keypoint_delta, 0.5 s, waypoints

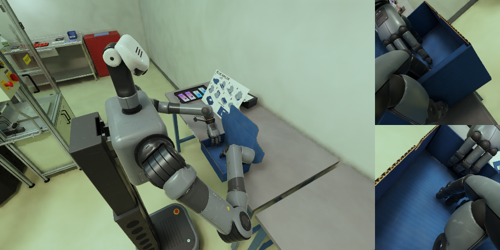R 195 840 632, 0 100 2, -34 -2 94, 96, tips 17 -8 122, 29 106 123, 6 107 125, -18 107 121. L 122 827 791, 2 100 -5, -37 5 93, 4, tips 17 -37 122, 24 -57 124, 6 -58 124, -14 -58 120. Base. Camera 1737, -3 64 77, 100 5 0

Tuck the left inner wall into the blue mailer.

R501510502498497497500503488t500500500i500500500m500499501r500500500 L502506499496501502500500494t500501500i500499500m500500500r500499500 B500500500
